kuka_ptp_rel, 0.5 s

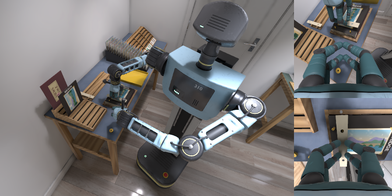R joints -57 30 44 137 -129 94 -27, 194 -432 882, 0 0 -100, -92 -39 0, 7, tips 19 -12 130, 19 11 130, -19 12 130, -19 -11 130. L joints 65 -12 -93 68 -77 47 -160, 292 -294 939, -36 -66 -66, -75 63 -23, 0, tips 19 6 130, 19 -7 130, -19 -6 130, -19 7 130. Torso joints 755. Base. Camera 638 140 1667, -56 -39 -73, -66 74 11

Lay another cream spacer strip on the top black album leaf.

R: PTP_REL {A1 1.48, A2 1.16, A3 -1.62, A4 -0.81, A5 -0.53, A6 0.20, A7 1.58}
R: GRIP(0.0)
L: PTP_REL {A1 -0.01, A2 -0.03, A3 0.02, A4 -0.08, A5 0.03, A6 0.04, A7 -0.06}
